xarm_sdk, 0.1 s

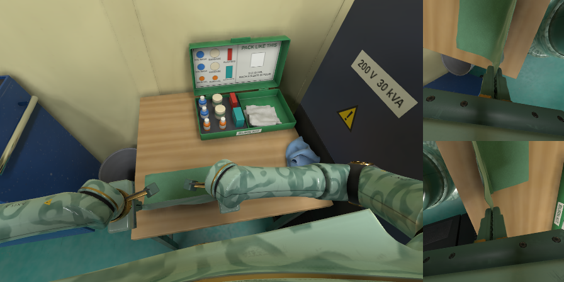R 285 -87 133, 25 -6 -97, 97 -2 25, 2. L 294 163 129, 24 -5 -97, -97 2 -25, 2. Base. Head -11 56. Camera 104 -14 687, 55 -11 -83, -20 -98 0
right.set_servo_cartesian([285.2, -87.2, 132.6, 165.7, 3.2, 87.8])
right.set_gripper_position(14)
left.set_servo_cartesian([294.1, 163.1, 129.4, -165.8, -2.6, -91.8])
left.set_gripper_position(15)
base.move(0.0, 0.0, 0.0)
head.move(-11.4, 56.2)

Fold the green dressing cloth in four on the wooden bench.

right.set_servo_cartesian([291.0, -85.6, 132.2, 166.9, 2.7, 87.6])
right.set_gripper_position(34)
left.set_servo_cartesian([299.9, 163.7, 128.5, -166.6, -3.0, -92.0])
left.set_gripper_position(34)
head.move(-11.3, 56.2)
